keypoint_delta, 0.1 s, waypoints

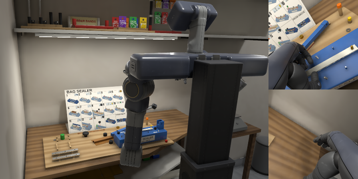R 317 295 1439, 0 100 0, -30 0 95, 96, tips 15 -12 123, 21 106 124, 4 106 125, -13 107 122, -28 104 102. L 31 575 1241, 11 99 5, 42 0 -91, 10, tips 17 -29 106, 18 -65 108, 6 -44 74, -10 -40 66, -22 -40 59. Base. Camera 657, 1 25 97, 100 -3 0

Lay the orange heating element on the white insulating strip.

R500500500500500500500500500 L501500499496501504500500496t500501500i500500500m500500500r500500500l501501501 B500500500
